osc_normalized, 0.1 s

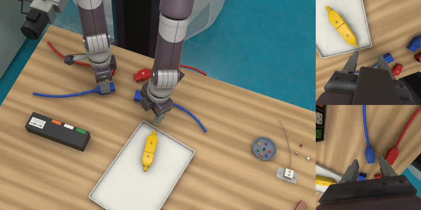R 427 -11 76, 0 1 -100, -91 -42 -1, 59. L 508 162 77, 4 -12 -99, -71 -70 5, 58. Camera 1017 211 1163, -44 -3 -90, -17 98 5

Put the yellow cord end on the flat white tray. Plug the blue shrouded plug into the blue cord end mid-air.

[0.000, 0.000, 0.000, 0.000, 0.000, 0.000, -0.25, -0.046, -0.010, 0.000, -0.018, -0.008, -0.115, -0.24]
